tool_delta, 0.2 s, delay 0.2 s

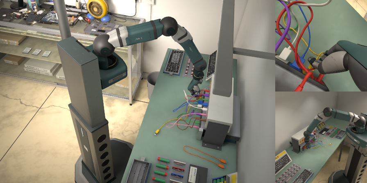R 404 1191 1205, 55 80 -23, -74 60 31, 0, tips 45 49 117, 20 50 121, 5 40 64. Base. Camera 1255, 0 69 72, 100 0 0

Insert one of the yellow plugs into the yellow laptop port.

R499495503506497502500t495500501i501498500m500500500
